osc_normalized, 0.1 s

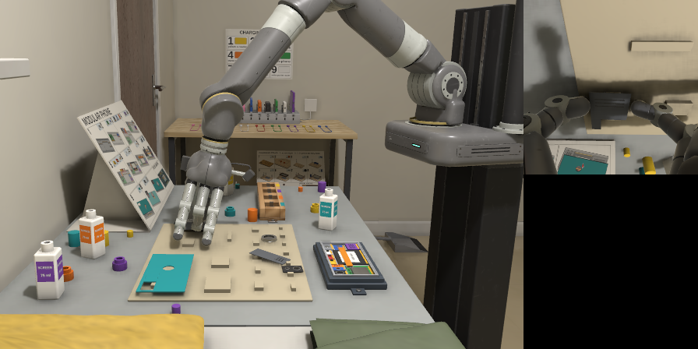R 710 63 19, 18 -6 -98, 31 95 0, 51, tips 0 -38 160, 30 125 157, 0 36 162, -30 124 157. Camera 914 1213 407, -29 -93 -23, -96 29 2

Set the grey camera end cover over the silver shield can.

[0.000, 0.000, -0.003, 0.000, 0.000, 0.000, 0.32, 0.000, 0.000, 0.000, 0.000, 0.000, 0.000, 0.000, 0.000, 0.000, 0.000, 0.000, 0.000]
